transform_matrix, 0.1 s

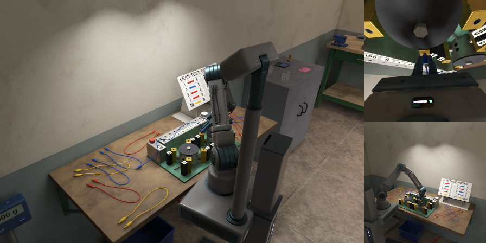R 356 -360 129, 52 31 -79, -53 85 -1, 13. Base. Camera -321 988 1094, 45 -73 -52, -85 -53 1
matrix: -0.668 -0.530 0.522 0.356 -0.427 0.848 0.314 -0.360 -0.609 -0.013 -0.793 0.129; gripper: 0.013
base: 0.000 0.000 0.000

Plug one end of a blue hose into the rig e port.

matrix: -0.671 -0.530 0.519 0.357 -0.426 0.848 0.314 -0.359 -0.607 -0.010 -0.795 0.113; gripper: 0.000
